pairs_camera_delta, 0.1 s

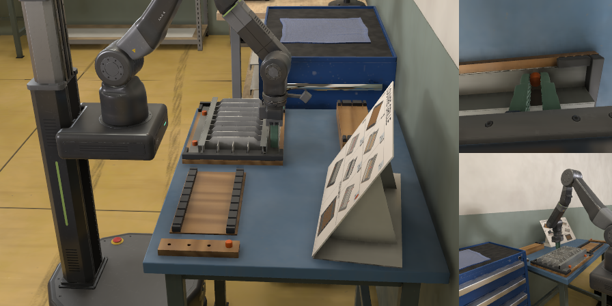R 130 -33 1868, 2 89 45, -9 45 -89, 13. Base. Camera 853, -3 -89 -45

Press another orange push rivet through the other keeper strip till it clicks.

position x=+0 y=+2 z=+1 rotation rx=+0.0 ry=+0.4 rz=+0.3 grip=+19 | base forward=+0 left=+0 turn_left=+0.0
